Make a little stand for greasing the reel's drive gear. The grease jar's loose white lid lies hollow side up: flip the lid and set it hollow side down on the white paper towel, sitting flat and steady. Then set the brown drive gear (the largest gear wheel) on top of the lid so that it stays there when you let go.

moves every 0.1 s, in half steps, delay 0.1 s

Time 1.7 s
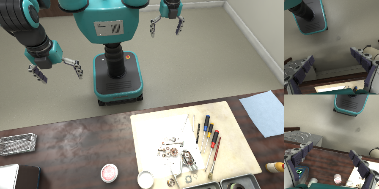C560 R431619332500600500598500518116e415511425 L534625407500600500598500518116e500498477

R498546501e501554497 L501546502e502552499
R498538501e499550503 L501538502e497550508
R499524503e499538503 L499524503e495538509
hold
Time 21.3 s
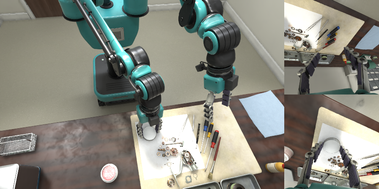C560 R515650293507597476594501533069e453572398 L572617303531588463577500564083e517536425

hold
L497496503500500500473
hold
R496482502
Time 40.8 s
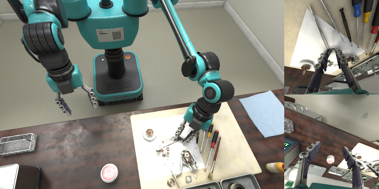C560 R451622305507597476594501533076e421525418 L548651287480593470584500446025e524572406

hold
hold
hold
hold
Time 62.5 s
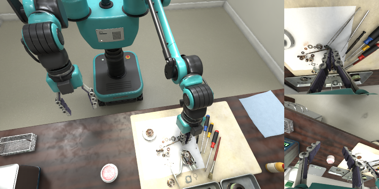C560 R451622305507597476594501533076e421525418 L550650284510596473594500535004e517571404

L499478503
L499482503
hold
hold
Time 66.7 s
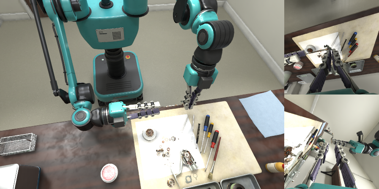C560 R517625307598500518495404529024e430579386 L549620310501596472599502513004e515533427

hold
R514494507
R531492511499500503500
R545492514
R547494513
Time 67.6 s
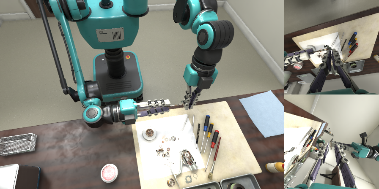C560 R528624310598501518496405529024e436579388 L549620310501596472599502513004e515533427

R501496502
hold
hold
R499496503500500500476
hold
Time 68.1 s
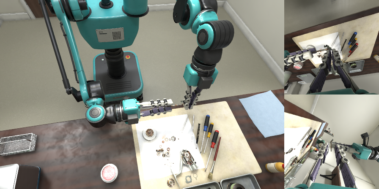C560 R529624310598501518496405529024e436579388 L549620310501596472599502513004e515533427

hold
hold
hold
hold
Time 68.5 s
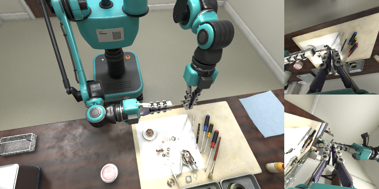C560 R529625310598502518496404529003e436578388 L549620310501596472599502513004e515533427

hold
hold
L498496501498500501516
hold
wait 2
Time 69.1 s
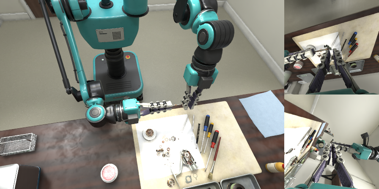C560 R529624310598501518496404529003e436578388 L549620310501596471599503513021e515533427

L498490501
L500478500
L496466500499496498500
L490458502498484496500
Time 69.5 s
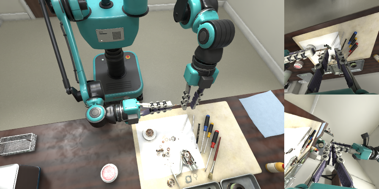C560 R529625310598501518496404529003e436579388 L549619310501596471599503513022e515532428

R498496501523500503500 L484462503498476496500
R496496502565502509500 L481474502498470494500
R496496502600502516500 L485486500498474496500
R499496503620502521500
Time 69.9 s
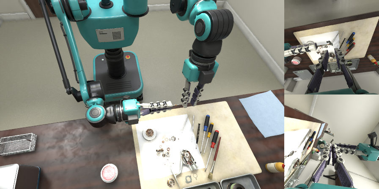C560 R529625310598501518500400508003e436579388 L547613310507595471596501527022e512530429

R499496503626500520500 L496496500
R499496503629500522500
R498496501629502522500
R498496501627502522500
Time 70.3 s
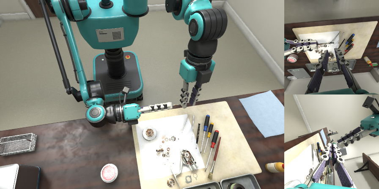C560 R529625310598501518512423437003e436579388 L546613309509595471595500531022e512530429

R499496503627502522500
R499496503629502522500
R499496503629502522500
R498496501629502522500
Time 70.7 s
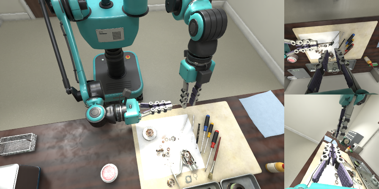C560 R529624310598501518518491402003e436578388 L546613309509595471595500531022e512530429

R498496501629502522500
R498496501629502522500
R499496503628502520500
R499496503626502520500
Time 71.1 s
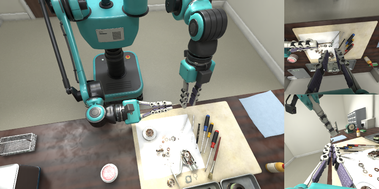C560 R529624310598501518513564424003e436578388 L546613309509595471595500531022e512530429

R499496503605500516500
R499496503564500512500
hold
R496496502507500501500
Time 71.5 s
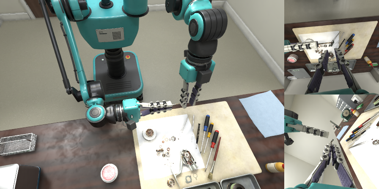C560 R529624310598501518504595469003e436578388 L546613309509595471595500531022e512530429

hold
hold
hold
R499496503
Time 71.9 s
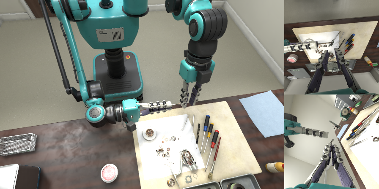C560 R529624310598501518504596471003e436579388 L546613309509595471595500531022e512530429

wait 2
L499508503499498498500
L500520504499496498500
L498526505
L498526505
L498520505500498500500
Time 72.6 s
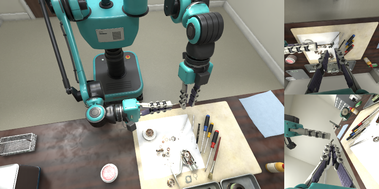C560 R529624310598501518504596471003e436578388 L546617310510595471595500533022e511530429

L497514503
hold
hold
L499496503
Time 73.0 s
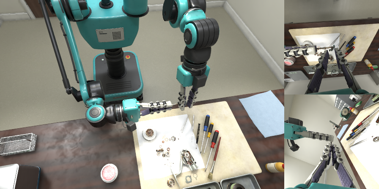C560 R529624310598501518504596471003e436578388 L546620310510595471594500533022e512531428

hold
hold
L499496503500500500485
hold
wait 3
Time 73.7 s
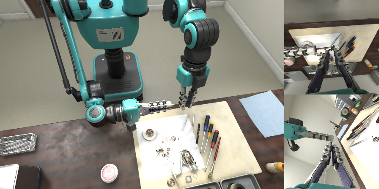C560 R529624310598501518504596471003e436578388 L546620310510595471594500533015e512531428

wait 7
R499496503500500500518
hold
hold
hold
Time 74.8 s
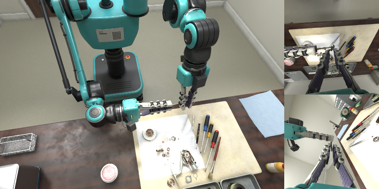C560 R529624310598501518504596471024e436578388 L546620310510595471594500533015e512531428

hold
R498496501
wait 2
R473498498
R447496494
R414490493
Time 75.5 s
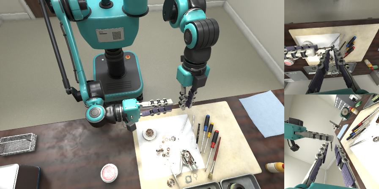C560 R527625309598501518504596471024e434578387 L546620310510595471594500533015e512531428

R394480497 L499498498
R384464508 L499506483
R380448520 L501518462500502500500
R381438527 L501534436500504500500
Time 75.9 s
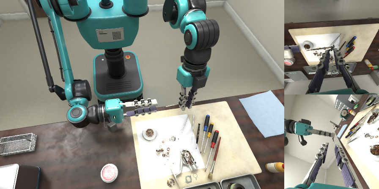C560 R509621309598501518504596471024e425569387 L546621309510595471594500533015e512533426

R384438529 L503546416
R402446526 L504554407499504498500
R426458520 L505556409497504499500
R458472513 L504558422497504499500
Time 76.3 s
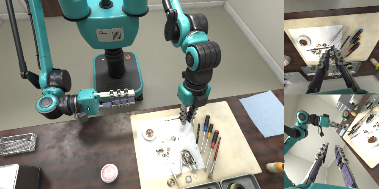C560 R492612313598501517504596471024e418559390 L547628296510595472595500532015e514545416

L503558436
L503558455497502499500
L502558469
L501554482
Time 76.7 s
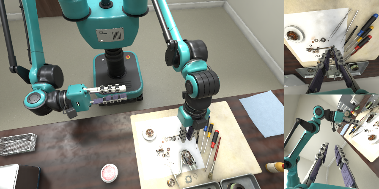C560 R487609314598501518504596471024e415556392 L548640283510595471596499530015e516567405

R499496503 L502546488
L500528496
hold
R499496503 L499500503
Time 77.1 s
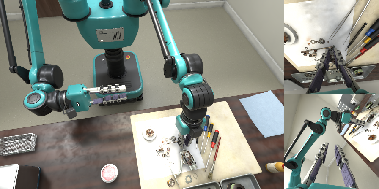C560 R487609314598501518504596471024e415556391 L548648281510595470596499529015e516573403

hold
hold
hold
hold
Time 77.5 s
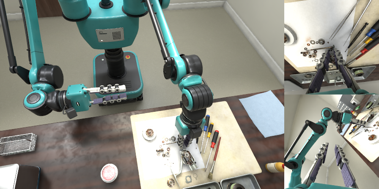C560 R487609314598501518504596471024e415556391 L548648281510595470596499529015e516573403

hold
L502496504
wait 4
L497502503
L497508503
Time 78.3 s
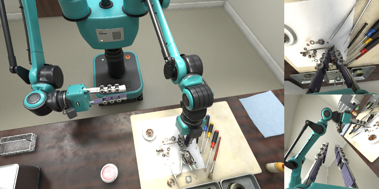C560 R487609314598501518504596471024e415556391 L549648281510595470596499529015e516573403

L497510503
L499508503
L499504503
hold
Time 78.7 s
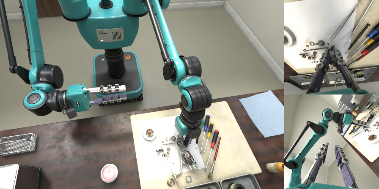C560 R487609314598501518504596471024e415556391 L548651281510595470596499529015e516574403

hold
hold
hold
hold
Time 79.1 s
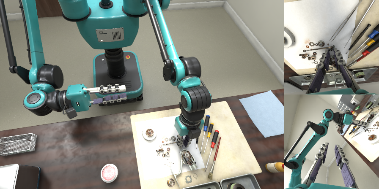C560 R487609314598501518504596471024e415556391 L548651281510595470596499529015e516574403

hold
L497486503496500500500
L495478504489498500500
L491476508476496499500
L487482510466492501500
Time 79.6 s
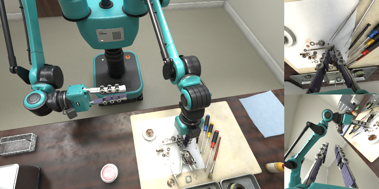C560 R487609314598501518504596471024e415556391 L548649281510594467595501530015e516566405

L484486513458490503500
L482488514456490504500
L483488516456492504500
L485490515460494504500
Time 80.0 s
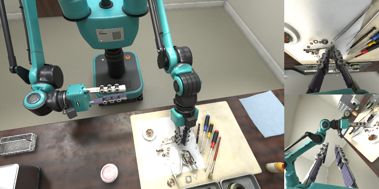C560 R487609314598501518504596471024e415556391 L546648282511585448594508534015e514554411

L488494512471496504500
L491500508482496503500
hold
hold
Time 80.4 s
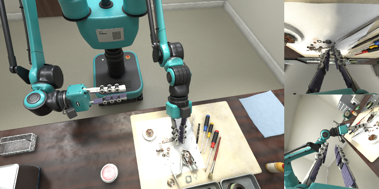C560 R487609314598501518504596471024e415556391 L543647284512573432592517535015e514548414

hold
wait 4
L500498500
hold
hold
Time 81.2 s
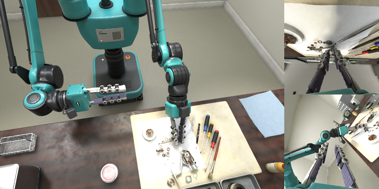C560 R487609314598501518504596471024e415556391 L543648284512572432592517535015e514548414

L498496501
hold
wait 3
L501498502
L501500502
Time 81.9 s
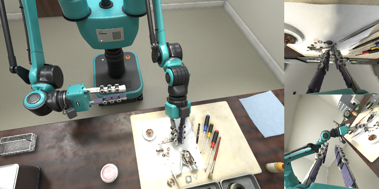C560 R487609314598501518504596471024e415556391 L543648284512572432592517535015e514548414

L501504502
hold
L502502504
hold
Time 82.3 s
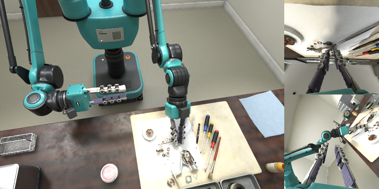C560 R487609314598501518504596471024e415556391 L543649284512572432592517535015e514549413

L504498505
hold
L503496503
L503496503
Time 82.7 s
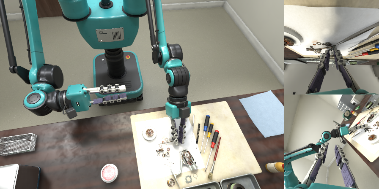C560 R487609314598501518504596471024e415556391 L544649284512572432592517535015e514549413

hold
hold
hold
hold
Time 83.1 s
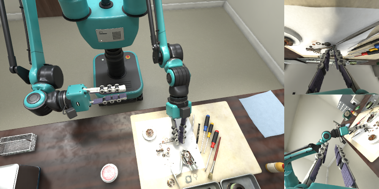C560 R487609314598501518504596471024e415556391 L544649285512572432592517535015e514549413

hold
hold
hold
hold
L499496503500508500500
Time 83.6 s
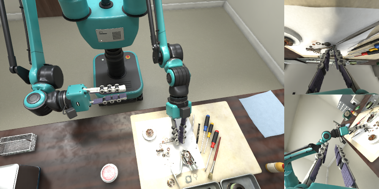C560 R487609314598501518504596471024e415556391 L544649285512572432592517535015e514549413

L499496503500516500500
L499496503500528500500
L500496504500534500500
L502496504500534500500
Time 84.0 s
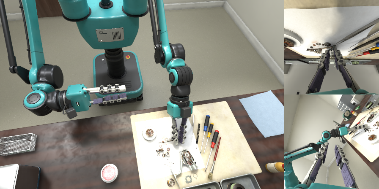C560 R487609314598501518504596471024e415556391 L544649285507572431595517527015e516549414

L502496504498528501500
L502496504498522501500
L502494504498518501500
L502494504500512500500
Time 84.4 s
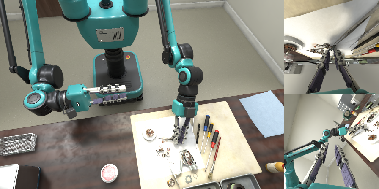C560 R487609314598501518504596471024e415556391 L544649285493572431598517508015e520551414

L501496502
hold
hold
hold
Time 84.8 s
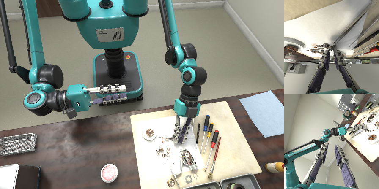C560 R487609314598501518504596471024e415556391 L544649285490572432598517505015e521551414

hold
hold
hold
hold
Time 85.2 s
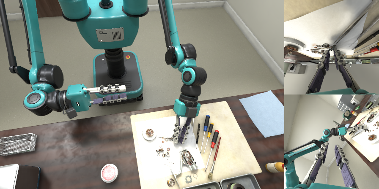C560 R487609314598501518504596471024e415556391 L544649285491572432598517505015e521551414

hold
hold
hold
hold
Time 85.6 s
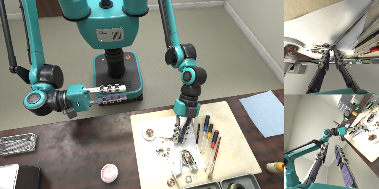C560 R487609314598501518504596471024e415556391 L544649285491572432598517505015e521551414

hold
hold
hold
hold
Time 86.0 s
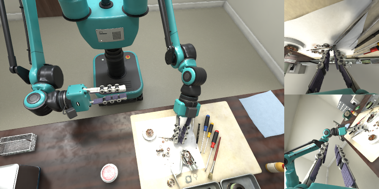C560 R487609314598501518504596471024e415556391 L544649285491572432598517505015e521551414

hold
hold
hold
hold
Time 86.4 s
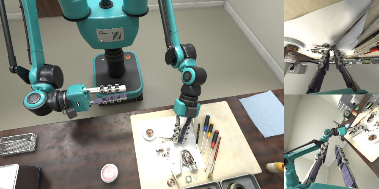C560 R487609314598501518504596471024e415556391 L544649285491572432598517505015e521551414

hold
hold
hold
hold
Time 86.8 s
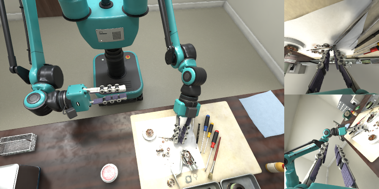C560 R487609314598501518504596471024e415556391 L544649285491572432598517505015e521551414

L498486501
L497480499504500498500
L500480496512496497500
L503488492522490495500
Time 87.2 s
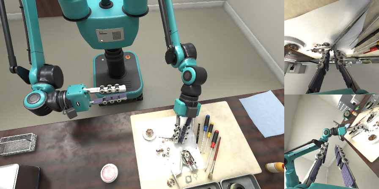C560 R487609314598501518504596471024e415556391 L544648285491573432598517505015e520550414

L509496490532484493500
L511500489537482491500
L512502488539482490500
L513502490539482490500
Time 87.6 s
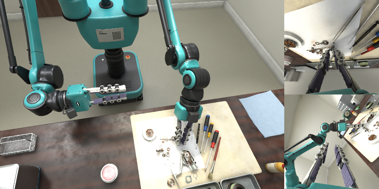C560 R487609314598501518504596471024e415556391 L546647283499585447598511516015e518556410

L513502490535482490500
L510502493530484489500
L507506497521488493500
L503512501
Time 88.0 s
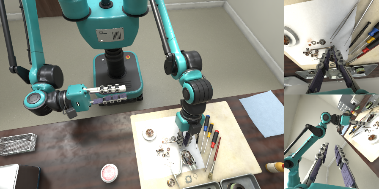C560 R487609314598501518504596471024e415556391 L548648281507593465596502526015e517567405

L501512502504498498500
L499510503
hold
hold
